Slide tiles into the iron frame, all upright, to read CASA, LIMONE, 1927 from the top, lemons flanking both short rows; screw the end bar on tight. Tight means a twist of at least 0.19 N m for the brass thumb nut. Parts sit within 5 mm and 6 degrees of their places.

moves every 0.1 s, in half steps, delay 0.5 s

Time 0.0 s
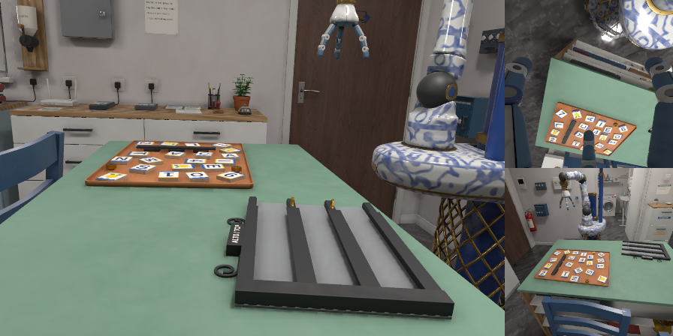C514 R571486578500600500494500400142t500418647i571541647m429541647e650428559

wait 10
B503501502
B510503506
B519505512
B527508518
B534511522
B539512525
B542513527
B542513527
B539512525
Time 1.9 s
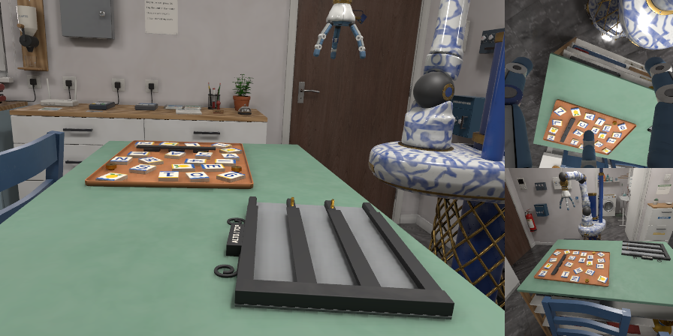C514 R566486576499600500496500400142t500418647i571541647m429541647e646428558

B534510522
B527508517
B518505512
B509503506
hold
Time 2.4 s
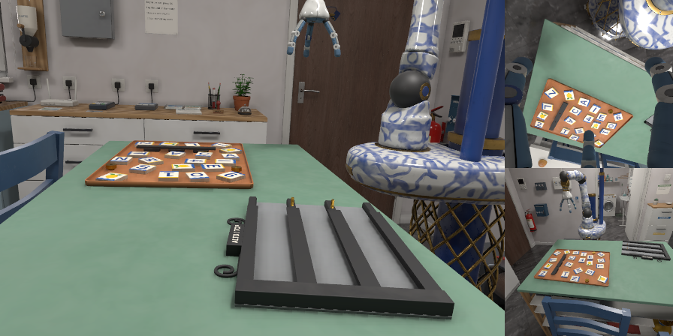C514 R542486561500600500506500400142t500418647i571541647m429541647e623428552

hold
hold
R478514504500518502500t500502500i499499500m501499500
R456528509500538504500t500507500i494497500m506497500
R430546513500558506500t500512500i490494500m510494500
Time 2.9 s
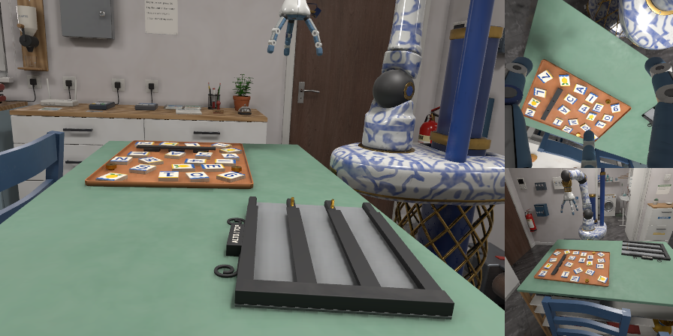C514 R529486552500600500511500401142t500418647i571541647m429541647e610428547

R414558514498572508500t500511500i490495500m510495500
R406564518498580510500t500509500i491495500m509495500
R402564520496582510500t500506500i491495500m509495500
R404564520496582512500t500505500i491494500m509494500
R402564520494584512500t500505500i491494500m509494500
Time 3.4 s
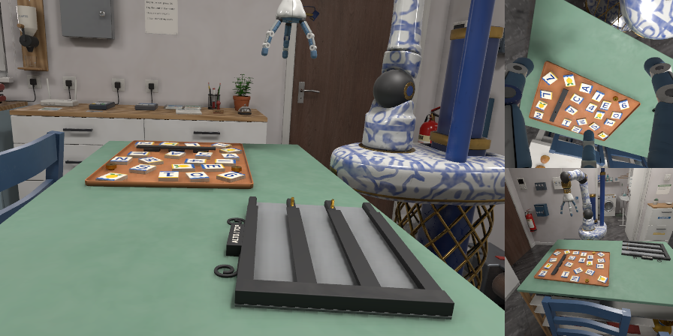C514 R524489553499600500497500400142t500421647i569540647m431540647e606427544

R404560518492582512500t500506500i491495500m509494500
R404560518492580512500t500507500i490495500m509495500
R404562518490582512500t500508500i496498500m504498500e404552476
R404562520490582512500t500508500i496498500m504498500e408560480
R404562518488580514500t500508500i498498500e414566490
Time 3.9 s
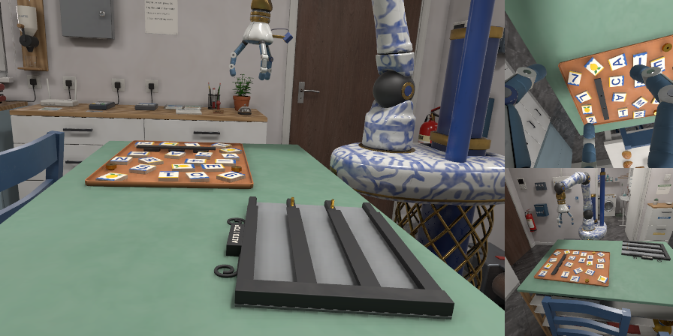C514 R502504557493600500437495423113t500434647i555532647m445532647e580429530

R404564520486580514500t500500499i494496499m506497499
R404564518486580514500t500512498i479488495m521488495
R402566518484580514500t500503500i499500500m501500500
R402568518482580514500i504503501
R406568518480578514500
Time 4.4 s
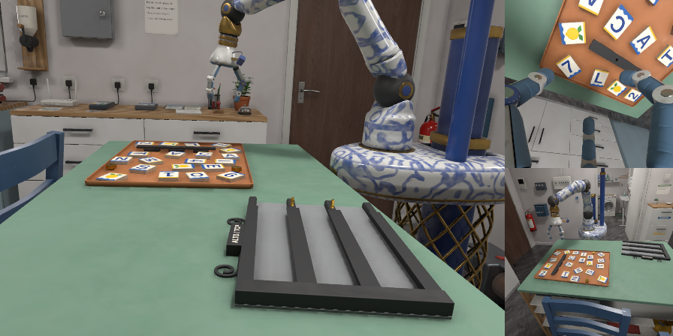C514 R472523562484599501401484498088t500445647i544525647m456525647e552443523

R424556515484562512500
R444540511488544510500t500501500i501500500m499500500
R470520503494522508500
R490506500498508504500m501499500
Rt500501500
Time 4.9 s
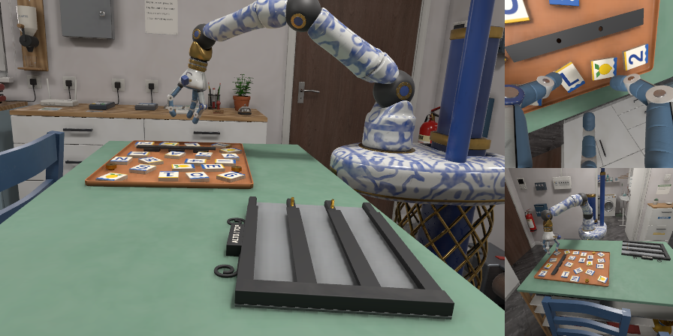C514 R445541567476597502430481569071t500453647i536521646m464521646e530466526

hold
Ri499500500
hold
hold
hold
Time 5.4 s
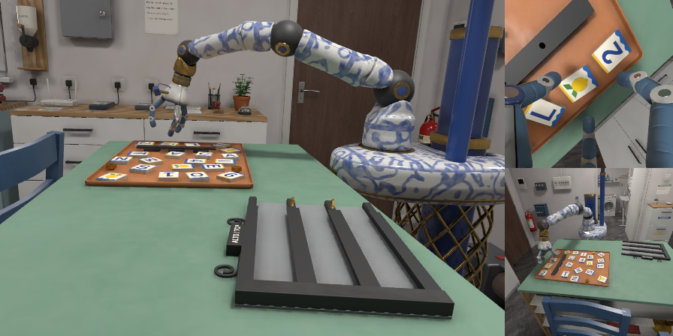C514 R433550569472596502459486590078t500453647i541523647m459523647e523480532

hold
R500498500
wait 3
R490514498t500505496i496497496m505497496
R480526498
R476530500t500505496i496497496m504497495
R480528500500498502500t500505494i495497494m504498494
R488524498t500504499i496498499m504498499
R496516500t500502499i499500498m501500498
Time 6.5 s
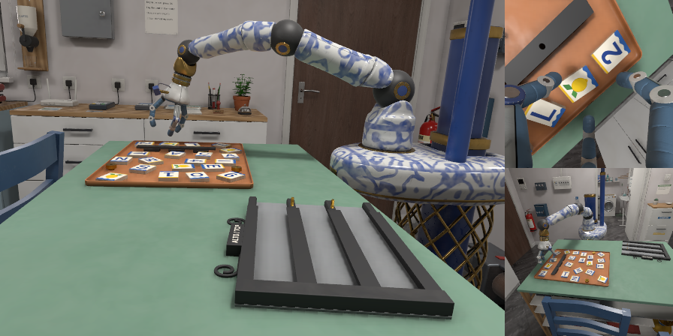C514 R433550569471596502459485590077t500454647i540523647m460523647e523480532

R500512500t500501501i499500500m501499500
R500514500t500503499i495497498m505497498
R500518500t500501499i501500500m499500500
R500520500t500502499i497498499m503498499
R500514500t500499499i501501498m499501498
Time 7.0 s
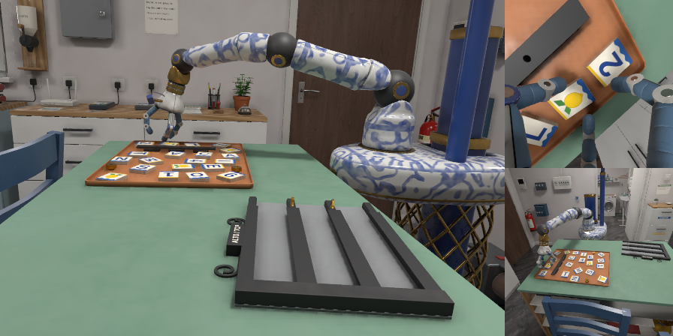C514 R428557568471596502458485590059t500462640i533519640m468519640e520488535

R498508500t500502495i498499495m498501500
R498508502t500503494i498499494
Ri497498495
R500506500t500502497i497498497
Rt500501498
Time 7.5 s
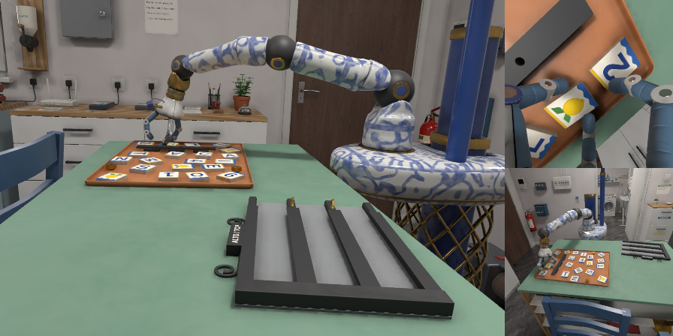C514 R428562568471596502458485590055t500464640i531518640m469517640e520489535

R498496502t500502499i498499499
R500484498498498500500t500502500
R512462480502488498500m499501500
R527448456506474494500t500500501i497498499m504498498
R539460429510456490500t500501500i495497498m506496497e521448436
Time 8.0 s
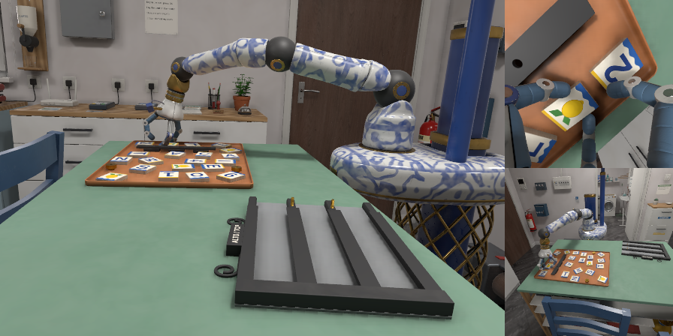C514 R427563568471596503458485590050t500467634i527516633m470518638e520490535

R552480411514444488500i500500501m503498495
R558492401514440486500t500502499m502499495
R558496401512438484500i503502501m501500496
R558500401510436484500t500499500i501501500m498501500
R560502399510436486500t500501499i497498498m504498498
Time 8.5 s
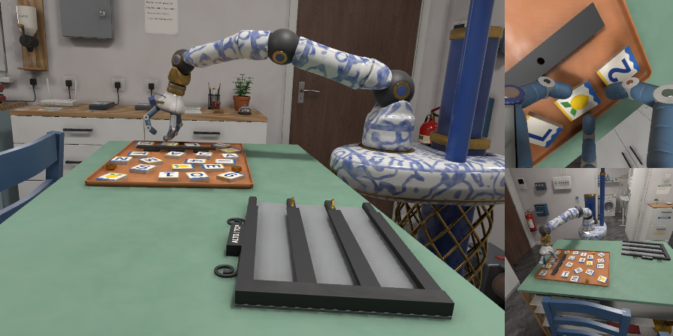C514 R430556564472596502449484585048t500469633i525515632m468518639e522484531

R558502401508436486500t500500501i501500500m502499499e535474447
R558502401508436484500t500501500i501500500e533478453
R558502401506436484500e533478461
R560502401504436486500e533480465
R558502401502438486500
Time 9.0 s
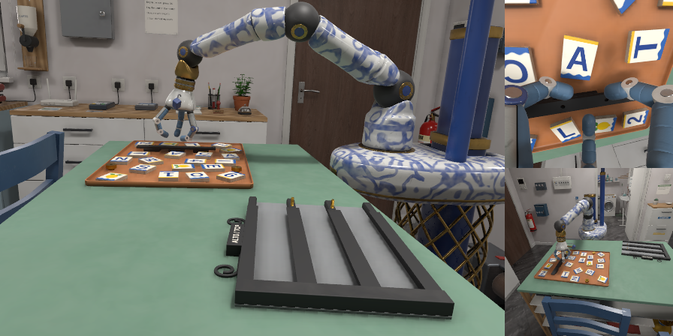C514 R445554538483598501410484542044t500471632i525515633m473516633e531470512

R558500399500436486500
R558500401498436486500
R558498403498436486500
R558496401496436486500
R556496401494438486500e520498476
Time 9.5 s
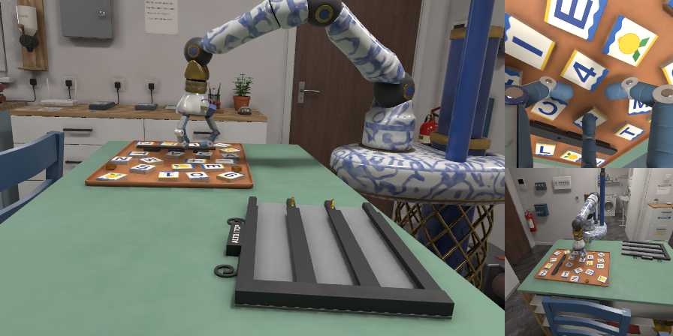C514 R462554511494600501402494482042t500471633i525514632m475515632e541462500

R558496403492438488500e516502474
R558498403492436488500e514504478
R556496403490436488500e510508480
R556498405488440488500e506512478
R558498403486440488500e504514478
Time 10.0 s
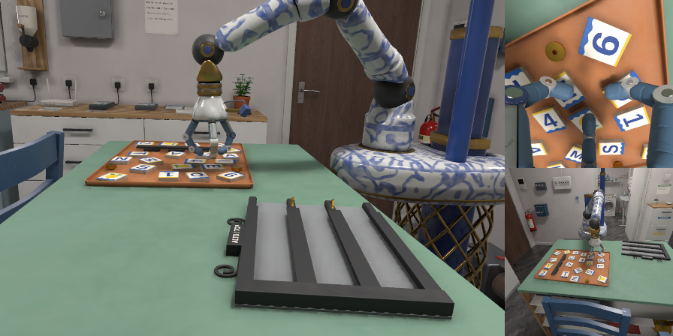C514 R478554484506600500430504429042t500471633i525514632m475515632e549458494

R558498403486438488500e500520476
R556498403484440488500e498524476
R554496405482442488500e498528474
R543496425486452490500
R531498447488466494500
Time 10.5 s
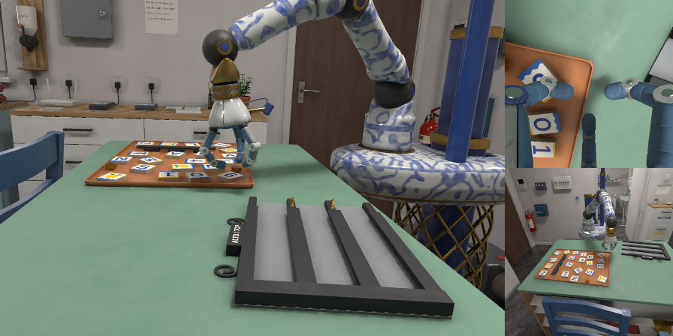C514 R495553457517599500484502401042t500471633i525514632m475515632e553460487

R516498472492482496500
hold
R500500500
hold
R500500504t500497500i502502500m498501500
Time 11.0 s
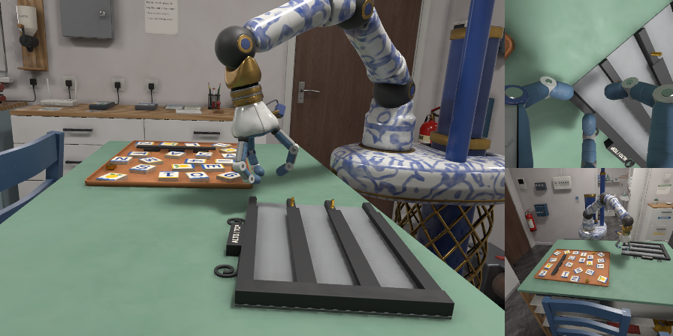C514 R510553432528596500537489408042t500471633i525514632m475515632e553467480

R496496524500502504500t500493504i507504506m493504506
R487494550500504506500t500492506
R481494580498508510500
R474498602498510512500
R474498610498508514500
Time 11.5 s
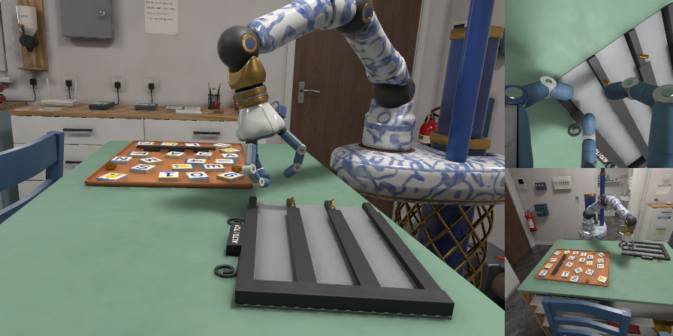C514 R512552429530596499544485412042t500471633i525514632m475515632e553468479

R474500612500508514500
R474500610500510514500e515460544
R472498610498510514500e513464544
R472498612498510512500e509468548
R474500610498510512500e505474546
